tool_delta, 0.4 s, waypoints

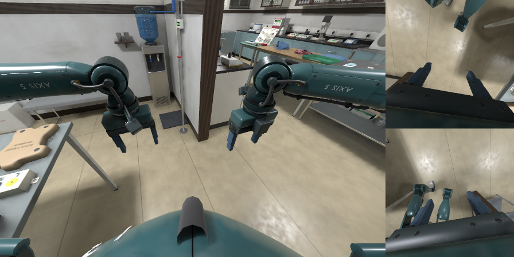R 157 302 272, 0 100 1, 94 0 33, 80. L -164 303 266, 0 100 1, -94 0 -35, 86. Base. Head 0 42. Camera 495, 0 67 74, 100 0 0

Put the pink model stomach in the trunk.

R502501501500500500500 L499499501500500500500 B611512557
